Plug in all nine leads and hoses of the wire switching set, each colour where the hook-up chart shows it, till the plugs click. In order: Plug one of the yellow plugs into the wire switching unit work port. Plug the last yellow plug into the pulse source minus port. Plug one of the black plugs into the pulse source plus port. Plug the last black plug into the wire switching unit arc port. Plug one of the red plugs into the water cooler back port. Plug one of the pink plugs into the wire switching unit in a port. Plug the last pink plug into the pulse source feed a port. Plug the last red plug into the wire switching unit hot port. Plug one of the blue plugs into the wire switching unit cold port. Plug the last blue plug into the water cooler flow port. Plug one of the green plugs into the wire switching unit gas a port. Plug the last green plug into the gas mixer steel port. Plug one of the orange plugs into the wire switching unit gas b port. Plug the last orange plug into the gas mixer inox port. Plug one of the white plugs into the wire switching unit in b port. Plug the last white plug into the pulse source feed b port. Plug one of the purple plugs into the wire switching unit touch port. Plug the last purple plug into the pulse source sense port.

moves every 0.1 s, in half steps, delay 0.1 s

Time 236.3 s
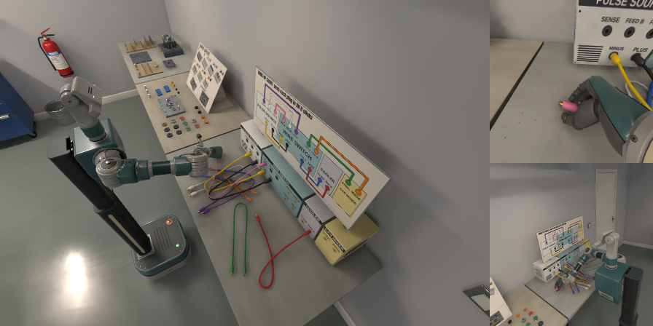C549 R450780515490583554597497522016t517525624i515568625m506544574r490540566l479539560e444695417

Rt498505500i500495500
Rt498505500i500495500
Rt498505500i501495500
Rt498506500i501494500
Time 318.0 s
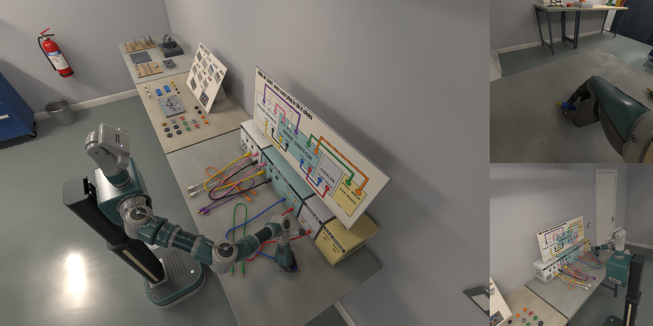C549 R555780331549584475459497409003t519533624i516558625m506544569r491540561l479540555e476717323

R496494499m500500497r500500497l500500498
Rt502536482i507466481m500500497l500501498
Rt501529488i505473487m500500497r499501497l500501498
Rt499521492i503480492m500500497l500501498
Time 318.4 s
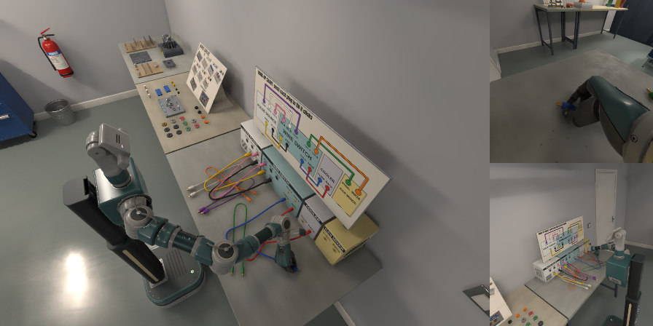C549 R554780330548584475459497409003t518533624i516558625m507544565r491540558l479540553e476717323

R497494501t499518494i503483493m500501498
R494478504499498497500i503482493r500502499l500501499
R492456510499494497500
R487434523500484496500
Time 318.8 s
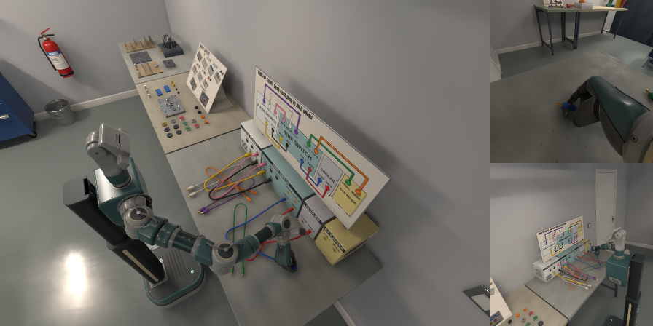C549 R554778331549584475460496409004t517533624i516559625m507545562r490541556l478541551e476716322

R481424540502474494500
R475432555503466493500
R471448566503462493500t501523491i504478490
R467466577505460493500t502527489i505474488
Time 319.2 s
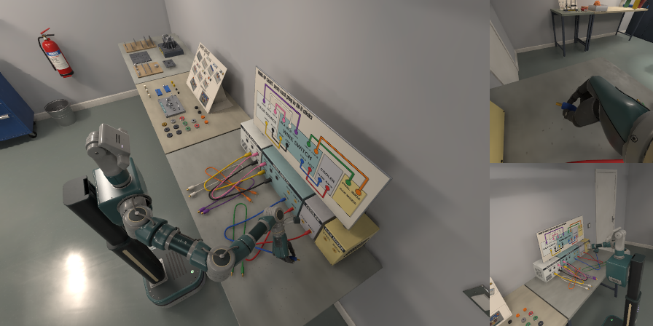C549 R551764339556582485476499403004t517533624i516559625m507545562r490542556l478542551e474710315

R464476585508458496500t502526490i504476489
R464490589508458501500t501522492i501479491r500501500
R470500587507460503500t501519493i502482493
R485512573502460505500
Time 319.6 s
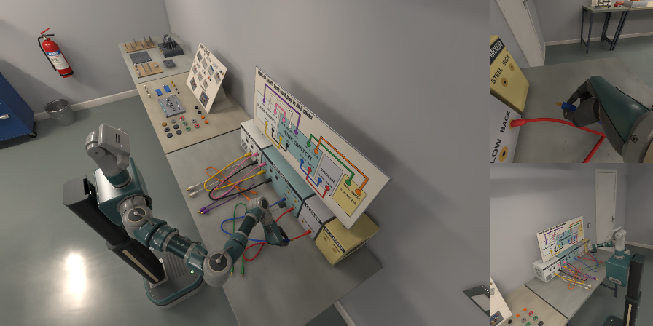C549 R545759357559580506506504400004t517533624i516558625m507545562r490543556l478542551e473708311

R505522555498460506500
R531532542492460504500t502521492i504480491e506502513
R552536537490462503500t502525490i505476489e512504526
R568534536493472502500t502528488i505472487e517510540
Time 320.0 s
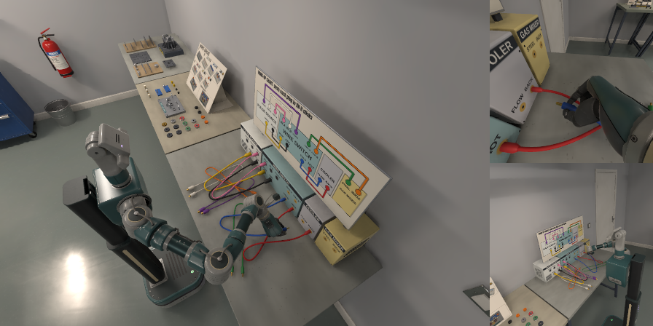C549 R546763370552582522534503406004t517533624i516559625m507545562r490543556l478542551e474708313

R573530538496484500500t503532485i506469484e521514557
R561518531t503536482i507466481
R541508522501498498500t503538480i508463478
R520500510
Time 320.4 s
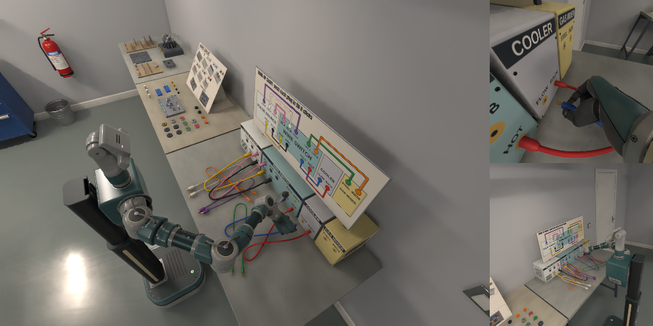C549 R560770378548584525547500412003t518534624i516559625m507545562r490543556l478542551e478710324

R505498504t502535482i507465480
R500498500t501528488i506472486m500501499r499500499
Rt500520492i504479491r499501499l500501499
Rt499517494i503482493
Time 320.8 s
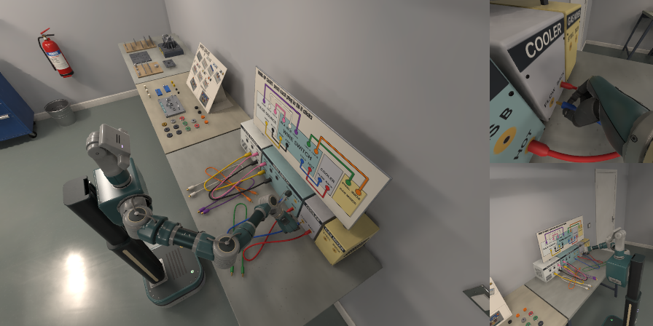C549 R563770379548584526547500412003t518534624i516559625m507545562r490543556l478542551e478711326

hold
Rt500518494m500499501l500499501
hold
Rr500499501
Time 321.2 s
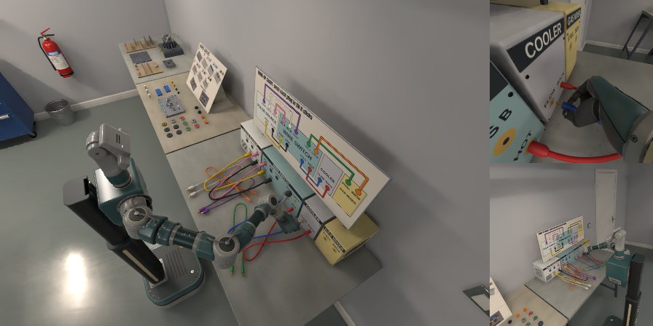C549 R563771379548584526547500412004t518533624i516559625m507545562r489544555l477542550e478711326

hold
hold
R497498501
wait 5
R499500504
R502500507
R504502508
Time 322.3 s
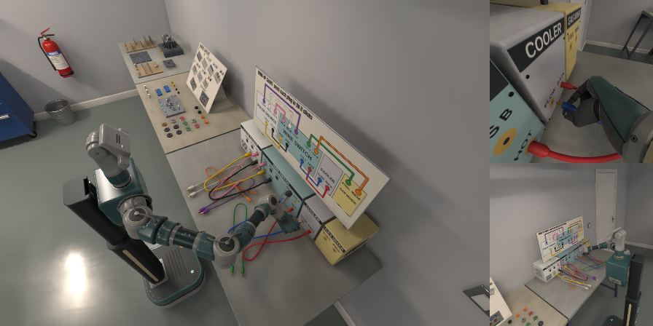C549 R563771379548584526547500412004t518533624i516559625m507545562r490543556l477542551e478711327

R505500508
R508500507499498502500
R508496507499500502500
R508494507497504503500
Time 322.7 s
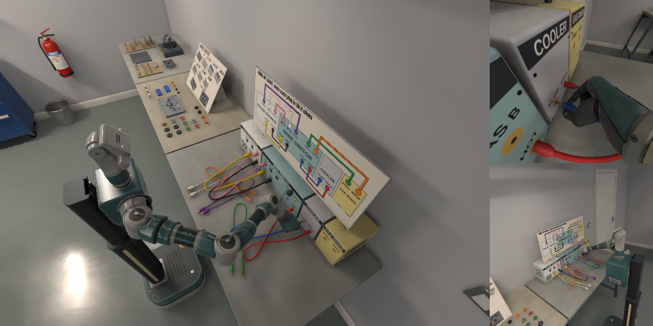C549 R565771381547584526548500412004t518533624i516559625m507545562r490543556l477542551e479711329

R507494509495504507500
R504496506498504506500t501521492i504480492l501500500
R500496504499502502500t502525490i505476489
Rt503528488i505472487
